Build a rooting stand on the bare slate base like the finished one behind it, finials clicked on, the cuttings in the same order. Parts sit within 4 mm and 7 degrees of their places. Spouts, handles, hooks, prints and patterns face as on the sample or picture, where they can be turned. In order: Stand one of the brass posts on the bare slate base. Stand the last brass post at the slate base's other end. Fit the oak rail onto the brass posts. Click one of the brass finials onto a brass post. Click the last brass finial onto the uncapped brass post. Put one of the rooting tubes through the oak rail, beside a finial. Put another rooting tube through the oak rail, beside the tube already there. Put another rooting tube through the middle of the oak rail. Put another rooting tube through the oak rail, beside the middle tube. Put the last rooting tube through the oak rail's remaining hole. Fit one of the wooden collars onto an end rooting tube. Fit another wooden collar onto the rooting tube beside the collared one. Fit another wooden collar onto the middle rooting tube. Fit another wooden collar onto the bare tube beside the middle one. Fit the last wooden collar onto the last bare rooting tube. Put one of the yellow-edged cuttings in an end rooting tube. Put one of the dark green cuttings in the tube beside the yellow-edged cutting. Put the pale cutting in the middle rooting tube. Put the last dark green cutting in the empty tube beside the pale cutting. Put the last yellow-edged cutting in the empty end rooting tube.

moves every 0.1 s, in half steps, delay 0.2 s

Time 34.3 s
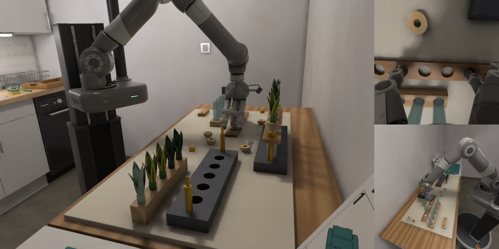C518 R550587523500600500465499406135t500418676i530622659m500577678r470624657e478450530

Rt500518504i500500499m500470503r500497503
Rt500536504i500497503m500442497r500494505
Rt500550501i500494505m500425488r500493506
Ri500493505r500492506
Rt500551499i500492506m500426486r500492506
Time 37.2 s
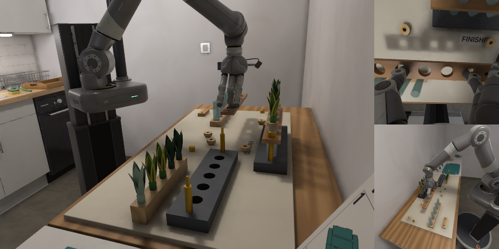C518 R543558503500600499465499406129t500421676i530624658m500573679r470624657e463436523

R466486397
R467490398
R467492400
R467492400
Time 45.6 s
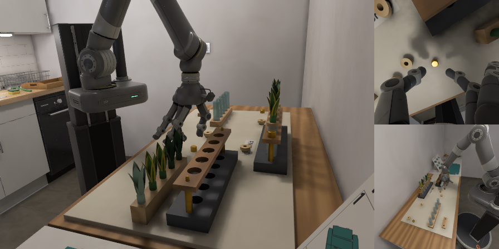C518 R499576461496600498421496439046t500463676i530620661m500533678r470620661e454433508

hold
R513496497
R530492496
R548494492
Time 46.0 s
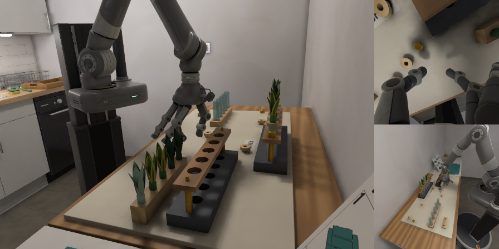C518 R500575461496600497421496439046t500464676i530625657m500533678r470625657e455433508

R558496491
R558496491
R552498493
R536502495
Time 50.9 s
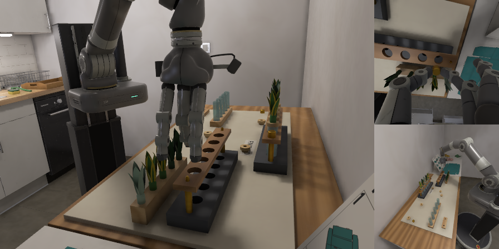C518 R497548374499600496481496402016t500479675i530594676m500518678r470595676e454459462

R494524469498488499500
R497522489500494500500
R501516498
R500510500498500499500
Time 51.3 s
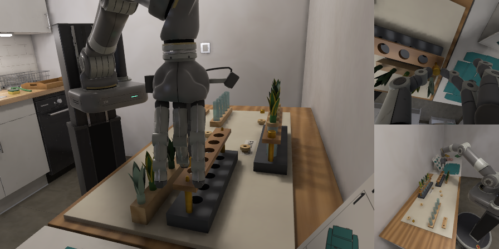C518 R495553366499600496492496400016t500479675i530594676m500518678r470595676e453466456

hold
hold
hold
hold
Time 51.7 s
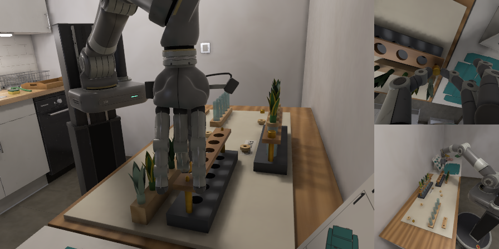C518 R495555365500600495492495400016t500479675i530594676m500518678r470595676e453466456

R500502500
R499504502499500498500
R499506502
R500506500
R500510500
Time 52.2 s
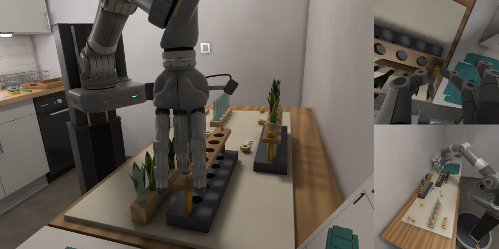C518 R495555366501600495492495400016t500479675i530594676m500518678r470595676e453465456

R500510500
R500510500
R500508500
R500510500
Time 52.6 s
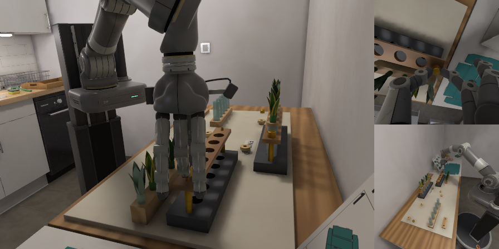C518 R495558366501600495492495400016t500479675i530594676m500518678r470595676e453466456

R500510500
R500508500
R500508500
R498506499
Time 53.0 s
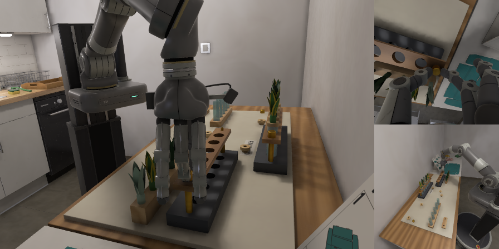C518 R495560366501600495492495400016t500479675i530594676m500518678r470595676e454467455

hold
R500504500
hold
hold
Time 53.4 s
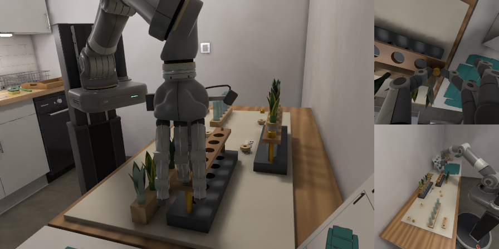C518 R495560366501600495492495400016t500479675i530594676m500518677r470595676e454467455

R498506499t500519492i500505498m500471486r500504498
R500508500t500532483i500506498m500454471r500505497
R500510500t500538478i500503499m500446462r500503499
R500512500i500499501r500499500
R498514499i500496502m500446462r500497502
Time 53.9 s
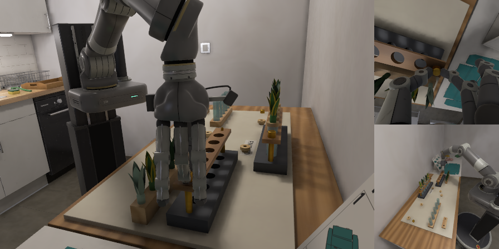C518 R495561366501600495492495400014t500480674i530599674m500518677r470599674e454467455

R498518499t500536480r500496501
R500522500
R500526500
R500528500
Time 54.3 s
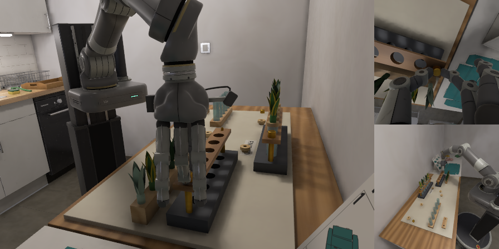C518 R495561365501600494492494400014t500481674i530596676m500518677r470595676e454467455

R498530499
hold
R500528500
R500520500
R498510499
R498502499
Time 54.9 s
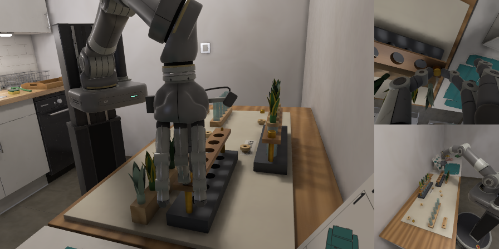C518 R495561366501600494492494400014t500481674i530596676m500518677r470595676e454467455

R499498502
hold
hold
R500498500t500528486i500499500m500456474r500500501
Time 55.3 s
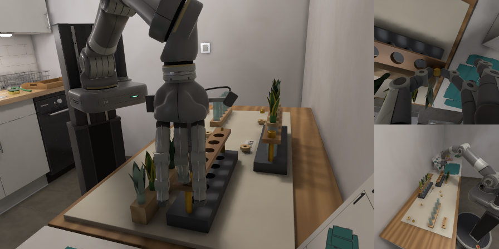C518 R495561366501600495492495400014t500481674i530596676m500518677r470595676e454467456

Rt500510496m500483494r500500501
R500496500t500499500i500501500m500500501r500499500
R500494500t500498500i500501500m500502500r500499500
R500482500t500498500m500503500
R499468502t500497499m500503499
R502446509500498500500t500487501i500514492m500512500r500515492
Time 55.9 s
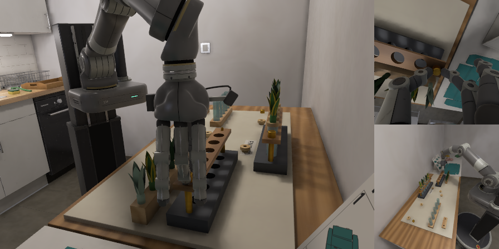C518 R495560366501600495492495400019t500478675i530596676m500521678r470594676e454466456

R507432519t500488501i500517490r500517491
R520428543t500490501i500519489r500521488
R530434566502498501500i500516489r500517488
R536448580502496501500i500512491m500502500r500512491
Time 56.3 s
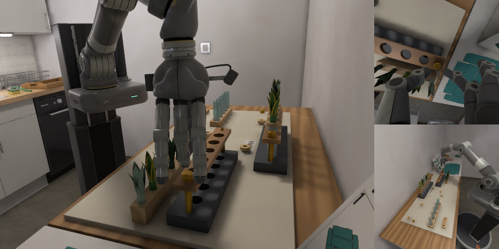C518 R497547368501600495493495400039t500469675i530609669m500531678r470608669e453459461

R541464588r500508493
R541476592t500499500i500504496r500505496
R542482596501498502500i500502498
R542488596501496502500
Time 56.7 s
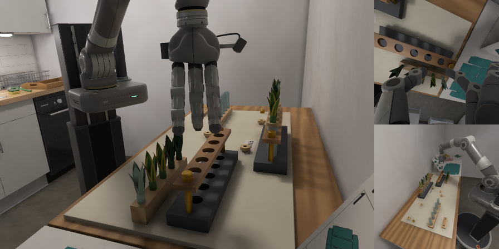C518 R505537387501600495494495400044t500466675i530623659m500533678r470622659e453447475

R543494594500496500500
R543496594i500501499
R543496594502498501500
R542496596
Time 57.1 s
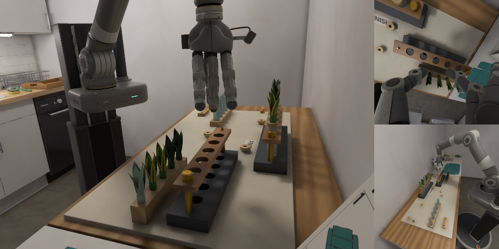C518 R515534408501600494497494400045t500465675i530624658m500533678r470625657e453439487

R543496594502498501500
R543494594500496500500
R542496596
R542496596502498501500
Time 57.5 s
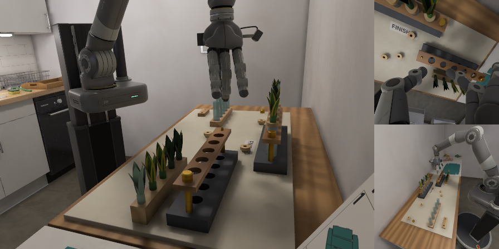C518 R525533430501600495498495400045t500465675i530625657m500533678r470625657e453435497

R543496594
R543496594500496500500
R543496594
R542496596502498501500
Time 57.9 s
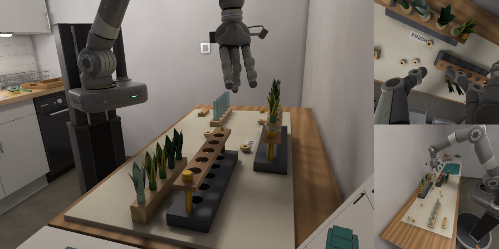C518 R533533449501600495500495400045t500465675i530625657m500533678r470625657e454434503

R544496597502498501500
R545496595
R543496594500498500500
R542496596500496500500
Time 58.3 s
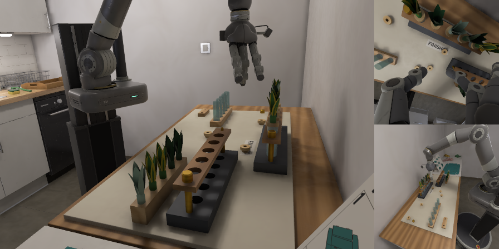C518 R545532473501600495502495400045t500465675i530625657m500533678r470625657e457434512

R542494596
R541496594502498501500
R543496594502496501500
R543496594
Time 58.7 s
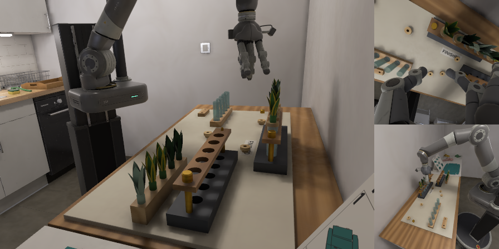C518 R555530494500600495504495400045t500465675i530625657m500533678r470625657e462436519

R542496596500498500500
R543496594501498498500
R543496594501498498500
R543496594500496500500
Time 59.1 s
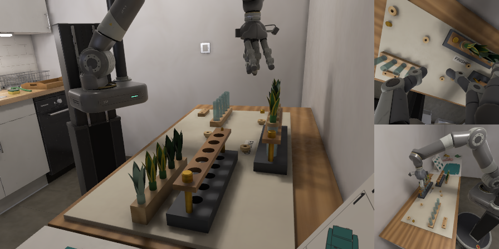C518 R564530516500600495506495400045t500465675i530625657m500533678r470625657e469441526

R543496594
R543502594
R543508594502498499500
R541522592502496499500
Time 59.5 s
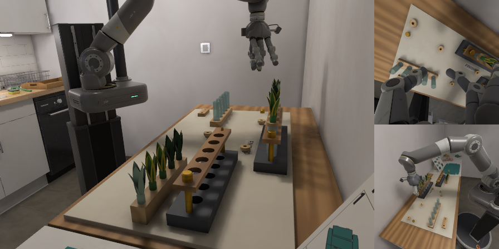C518 R573529534500600495507495400045t500465675i530625657m500533678r470625657e475447532

R541536588
R537554576500498500500
R532570565
R525584552501496498500
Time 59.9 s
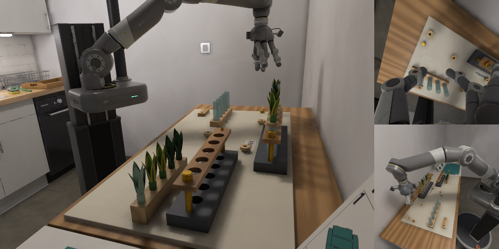C518 R584535557500600495509495401045t500465675i530625657m500533678r470625657e488465543

R521592539
R514596525
R511598513502498499500
R507586504
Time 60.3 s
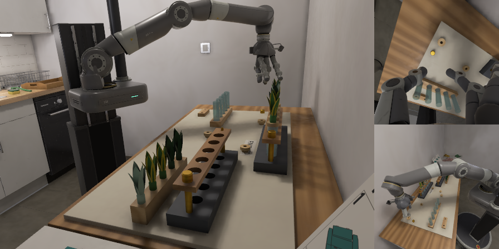C518 R589554568500600495511495401045t500465675i530625657m500533678r470625657e494479548

R502568499501498498500
R501546498
R501530498
R501518498
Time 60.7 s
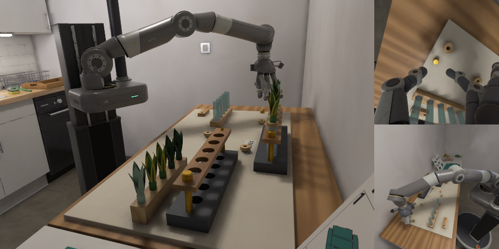C518 R590572569500600495513495401045t500465675i530625657m500533678r470625657e496485549

R500512500
R498504499
hold
hold
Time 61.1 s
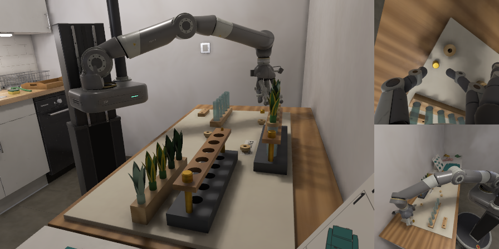C518 R591576569501600495513495401045t500465675i530625657m500533678r470625657e497486549

hold
R500510500t500503500m500496500
R498522499t500504500
R498530499m500496500
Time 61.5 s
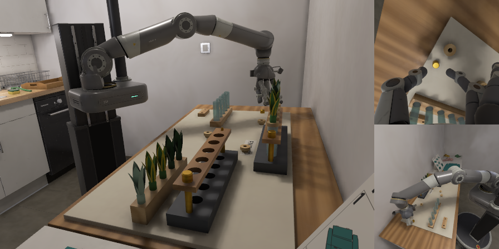C518 R590576569501600496513496401045t500465675i530625657m500533678r470625657e496486549

R499530498t500504500m500496500
R499526498t500504500m500496500
R499522498m500496500
R498516499t500504500m500496500
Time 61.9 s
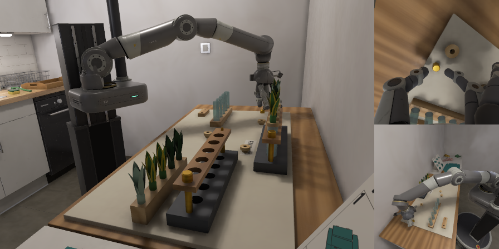C518 R590582569500600496513495401037t500469675i530625657m500529678r470625657e497487549

R500508500m500496500
R500502500t500503500m500496500
Rt500503500m500496500
Rt500503501m500496501
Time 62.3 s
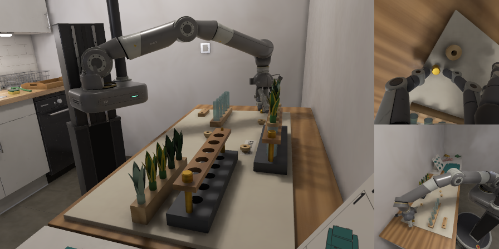C518 R590586569501600496513495401028t500473675i530625657m500524678r470625657e498489549

Rt500503501m500496501
Rt500504500m500495500
Rt500505500m500494499
R498496499t500502499m500496498
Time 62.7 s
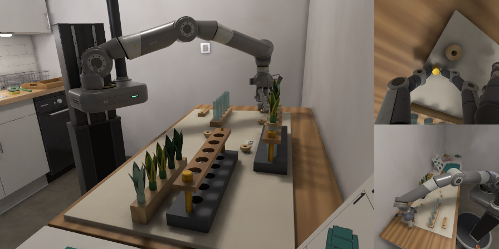C518 R590586569501600496513495401021t500476676i530625657m500520679r470625657e498489549

R496482501t500505498i500496504m500490496r500496504
R492468500t500509496i500493506m500484493r500493506
R479460492t500511496i500493506m500483493r500493506
R465460482i500492506m500484494r500492506
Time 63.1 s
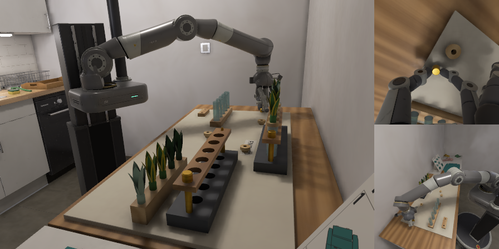C518 R589582569501600496513496401017t500477676i530622659m500517678r470622660e496486548

R457460459499500502500i500492506r500492506
R451460435i500492506r500492506
R452460419i500492505r500492505e464418451
R452462410i500492505r500492505e463426446
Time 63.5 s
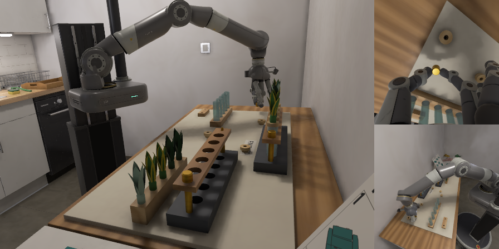C518 R580573560500600495513495401016t500478676i530612667m500517678r470612667e490468544

R452466408i500492505r500493504
R452468408i500492505r500492504
R455466407
R455468405r500494503
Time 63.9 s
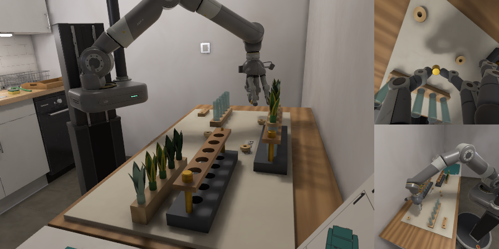C518 R569566540501600496513496401016t500478676i530603673m500517678r470603672e481453532

R457470407r500494503
R457468407
R457468407500496500500
R455468407500492500500
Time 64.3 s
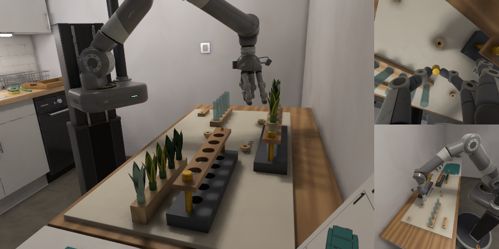C518 R559559519501600496513495401016t500478676i530600675m500517678r470596676e471443524

R455468405499490502500
R457470407499490502500
R457470407499490502500
R455470407499490502500
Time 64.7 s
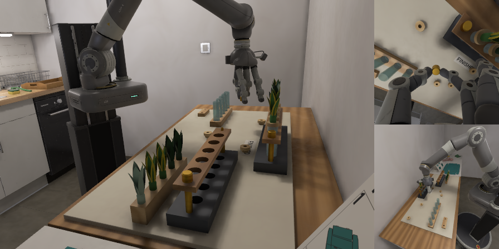C518 R549552498501600496520496402016t500478676i530600675m500517678r470595676e462436515

R455470405500490500500
R457472406500490500500
R457474406499490502500
R457478406499490502500
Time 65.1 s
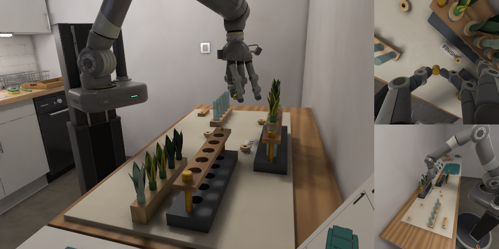C518 R539545477502600496528496404016t500478676i530600675m500517678r470595676e454432509

R458484402500490500500
R459492400500490500500
R460508404499490502500
R466524410499490502500
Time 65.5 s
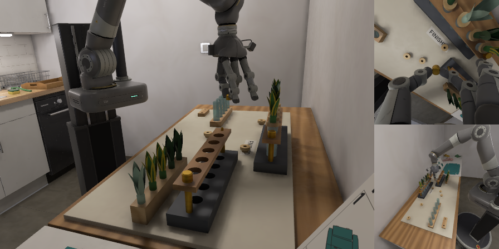C518 R530542458502600496535496406016t500478676i530600675m500517678r470595676e450431504

R476538429498492499500
R485546448498494499500
R493540473
R499530489500498500500
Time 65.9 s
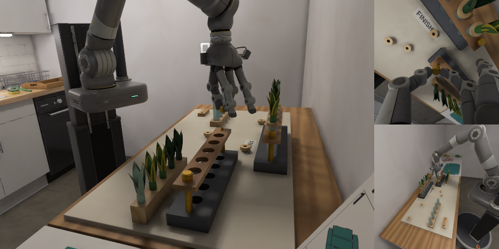C518 R523548440501600496542496409016t500478676i530600675m500517678r470595676e451434496

R499518496
R499510498
hold
R499502502
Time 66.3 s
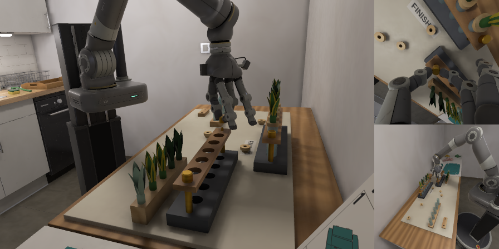C518 R523554437501600497543496410016t500478676i530600675m500517678r470595676e453437492

hold
hold
hold
R498502499502500501500
R498504501506500502500
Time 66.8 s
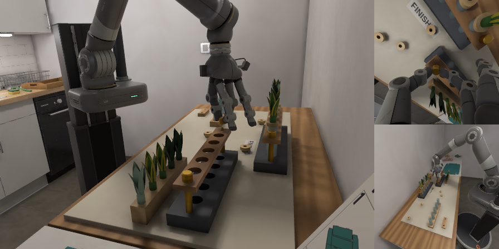C518 R523555438501600496543496410016t500478676i530600675m500517678r470595676e453437492

R498508499
R500508500t500511496m500486495
R499508502
R500508500
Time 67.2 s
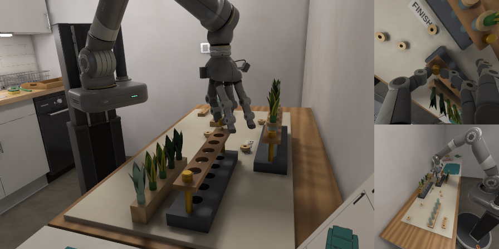C518 R522556438501600499543499410016t500478676i530600675m500517678r470595676e454438491

R500508500
R500508500
R500508500
R500510500
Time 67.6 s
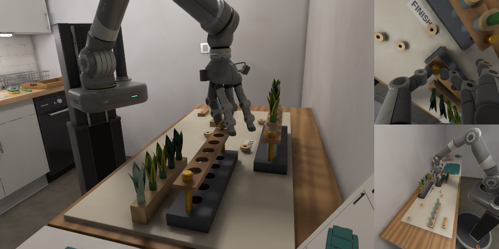C518 R522558438501600499543499410016t500478675i530600675m500517678r470595676e454438490

R500510500
R500508500
hold
hold
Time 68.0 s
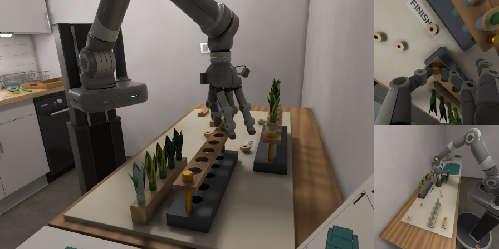C518 R523560438501600499543499410016t500478675i530600675m500517678r470595676e455439490

R500504500t500520492i500503498m500471486r500504498
R500506500t500532483m500453471r500505497
R500508500t500538478i500501499m500446461r500503498
R500510500i500498501m500446461r500499500
R498512501i500497501m500445461r500497502
R498516501i500496502
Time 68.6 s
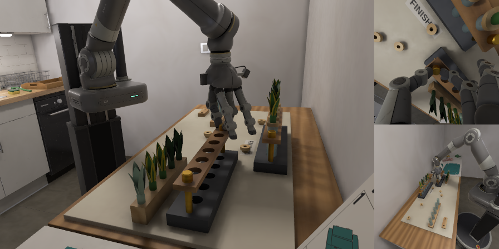C518 R523560438501600499543498410014t500480674i530601673m500517677r470599674e455439489

R500520500t500535480r500498501
R500524500i500496502r500498501
R499526502
R498526501
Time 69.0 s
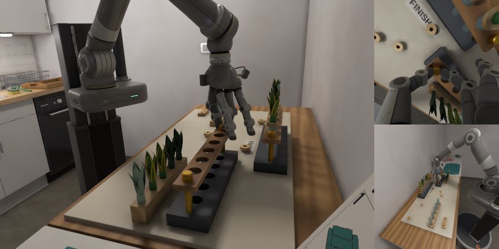C518 R523561438501600499543498410013t500481673i530598675m500518677r470596676e455439489

hold
hold
R498514501
R498504501
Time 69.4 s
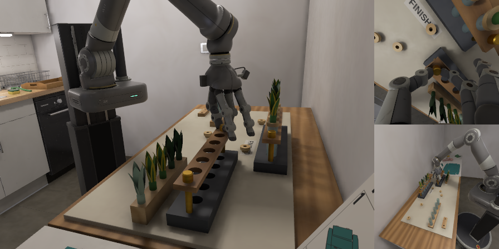C518 R523561438502600498543498410013t500481673i530595676m500517677r470595676e456439489

R499500502
R499496502
hold
R500496500
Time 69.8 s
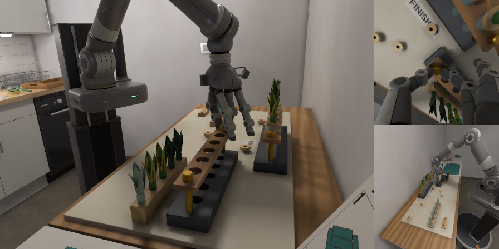C518 R523561438501600499543498410013t500481673i530595676m500517677r470595676e455439490

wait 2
Rt500527487m500455473
R499496502t500510497m500483494
Rt500499500m500500501
R499494502t500498500m500502500
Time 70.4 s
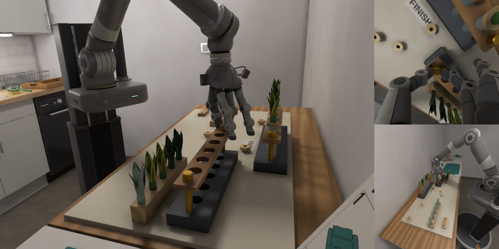C518 R523560438501600499543498410014t500481674i530595676m500517677r470595676e455439490

R498482499t500498499m500503499
R499470502t500497499m500503499
R500464515500498500500t500486501i500514492m500514500r500515492
R501464534500496500500t500482501i500520488m500518500r500519489
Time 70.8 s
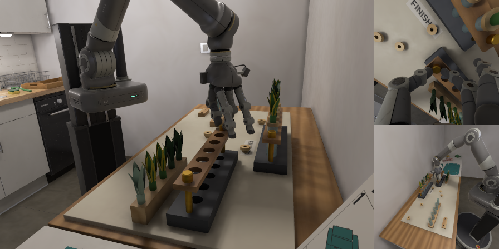C518 R522557438501600499543499410019t500478674i530595676m500520678r470595676e454438491

R504468561502492501500t500485502i500521487m500515500r500519489
R504474584501492502500i500516489r500516489
R505480597499492502500i500511491r500512491
R506486601500490500500t500498500i500507494
